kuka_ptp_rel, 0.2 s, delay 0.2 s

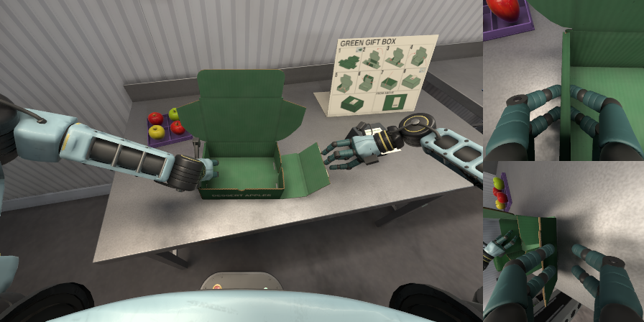R joints 48 72 -60 88 -57 67 -88, 481 -292 78, 11 70 -71, 1 -71 -70, 24, tips 19 -20 131, 19 20 131, -19 20 131, -19 -20 131. L joints 101 35 -130 123 -143 63 21, 474 126 38, 59 1 -81, 2 -100 0, 3, tips 18 11 126, 19 -8 125, -19 -9 125, -19 11 126. Torso joints 673. Base. Head 0 54. Camera 125 -3 563, 59 0 -81, 0 -100 0

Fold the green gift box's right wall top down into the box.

R: PTP_REL {A1 -4.13, A2 -5.31, A3 2.35, A4 -4.33, A5 7.84, A6 1.23, A7 -5.74}
R: GRIP(49.5)
R: SET_thumb({thumb_x 0.0, thumb_y -4.8, thumb_z 0.0})
R: SET_index({index_x 0.0, index_y 5.6, index_z 0.0})
R: SET_middle({middle_x 0.0, middle_y 5.6, middle_z 0.0})
R: SET_ring({ring_x 0.0, ring_y -5.5, ring_z 0.0})
L: PTP_REL {A1 0.01, A2 -0.02, A3 0.01, A4 0.03, A5 0.00, A6 0.05, A7 0.02}
L: GRIP(0.0)
